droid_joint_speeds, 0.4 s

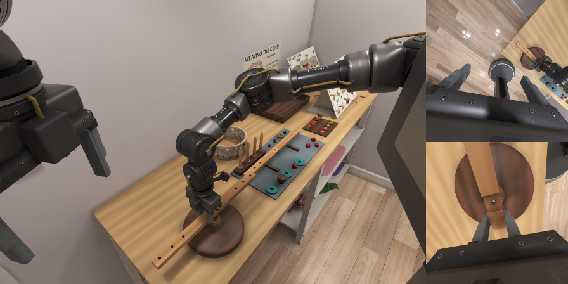R joints 77 6 -106 66 -69 -5 87, 557 -93 909, 0 0 -100, -89 45 0, 32. L joints 134 14 -131 74 -77 48 139, 588 236 1352, 0 0 -100, 0 -100 0, 110. Torso joints 893. Camera 367 357 1552, 25 -78 -58, -96 -28 -5

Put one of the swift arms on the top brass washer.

[-0.07, -0.03, -0.03, -0.10, 0.07, -0.02, -0.07, 0.99, 0.00, 0.00, 0.00, 0.00, 0.00, 0.00, 0.00, 0.00, 0.000]
